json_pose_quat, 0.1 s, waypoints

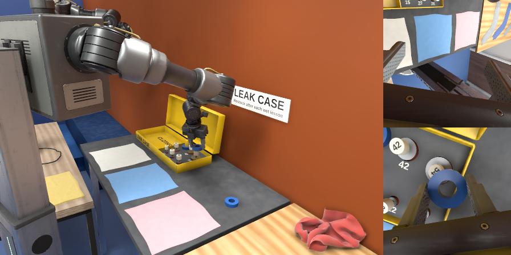R 592 -165 908, 33 8 -94, 22 -98 -1, 50. L 535 176 1257, -16 -62 -76, -47 -63 62, 110. Base. Camera -350 -877 1427, 74 59 -34, 63 -78 1
{"right": {"position": [0.592, -0.165, 0.908], "rotation": [0.022, -0.979, -0.109, -0.171], "gripper": 0.050}, "left": {"position": [0.535, 0.176, 1.257], "rotation": [0.344, 0.904, -0.255, 0.008], "gripper": 0.110}, "base": [0.000, 0.000, 0.000]}

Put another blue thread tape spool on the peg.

{"right": {"position": [0.616, -0.119, 0.908], "rotation": [0.022, -0.976, -0.131, -0.174], "gripper": 0.046}, "left": {"position": [0.536, 0.176, 1.255], "rotation": [0.342, 0.904, -0.255, 0.009]}, "base": [0.000, 0.000, -0.001]}
